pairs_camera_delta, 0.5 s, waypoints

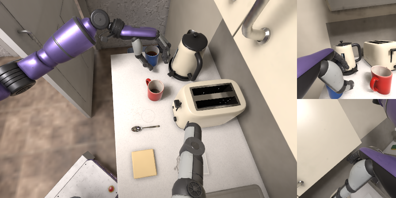R 151 114 224, 55 -52 65, 80 56 -23, 168, tips 26 -19 216, 37 182 218, 7 183 219, -22 184 213, -49 181 180. L 48 -195 810, 43 70 57, -90 42 16, 60, tips 26 -39 217, 37 -125 219, 7 -125 219, -22 -126 213, -48 -130 191. Camera 726, 4 -42 -91

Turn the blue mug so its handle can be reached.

R: position x=+0 y=+0 z=+0 rotation rx=+0.1 ry=+0.0 rz=+0.0 | L: position x=+7 y=-24 z=+0 rotation rx=-6.9 ry=-7.4 rz=-12.7 grip=-1 thumb thumb_x=+0 thumb_y=+0 thumb_z=+0 middle middle_x=+0 middle_y=+0 middle_z=+0 little little_x=-1 little_y=+2 little_z=+0
